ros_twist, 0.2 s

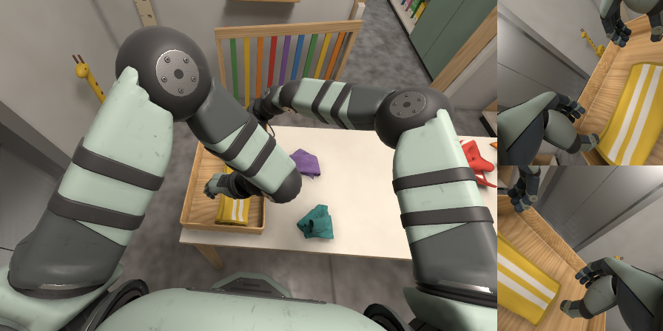R 544 76 133, 0 1 -100, 9 100 1, 41, tips 13 12 105, 17 65 105, 3 66 105, -11 67 103. L 371 90 133, 0 1 -100, -29 -96 -1, 40, tips 13 -14 104, 18 -65 105, 3 -67 105, -10 -67 102. Base. Head 5 58. Camera 124 6 686, 52 5 -85, 9 -100 0

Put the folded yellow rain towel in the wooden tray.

right_twist: {linear: {x: -0.001, y: 0.033, z: -0.036}, angular: {x: -0.09, y: 0.04, z: -0.05}}
right_gripper: {position: 0.033}
right_thumb: {thumb_x: 0.000, thumb_y: 0.011, thumb_z: 0.000}
right_index: {index_x: 0.000, index_y: -0.016, index_z: 0.000}
right_middle: {middle_x: 0.000, middle_y: -0.015, middle_z: 0.000}
right_ring: {ring_x: 0.000, ring_y: -0.016, ring_z: 0.000}
left_twist: {linear: {x: 0.005, y: 0.019, z: -0.037}, angular: {x: -0.08, y: -0.01, z: -0.15}}
left_gripper: {position: 0.033}
left_thumb: {thumb_x: -0.005, thumb_y: -0.006, thumb_z: 0.000}
left_index: {index_x: 0.000, index_y: 0.015, index_z: 0.000}
left_middle: {middle_x: 0.000, middle_y: 0.015, middle_z: 0.000}
left_ring: {ring_x: 0.000, ring_y: 0.016, ring_z: 0.000}
cmd_vel: {linear: {x: 0.000, y: 0.000}, angular: {z: 0.00}}
head: {pan: 0.00, tilt: 0.00}
